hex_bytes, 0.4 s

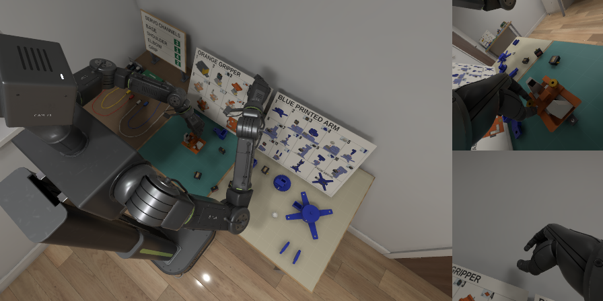R 72 658 581, -6 54 84, 48 -73 50, 11, tips 13 23 104, 13 56 105, 6 36 62, -9 33 56, -18 34 49. L -172 962 547, 1 100 0, -69 1 73, 5, tips 13 -28 105, 13 -52 106, 6 -38 54, -8 -35 48, -18 -34 44. Base. Camera 1049, -3 90 43, 100 4 0

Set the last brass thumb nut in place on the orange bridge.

800800800800800800DE58008008008008008008008008008008008008008008007FE7FB81C800800800FFF800800800800800800800800800800800800800800800800800800
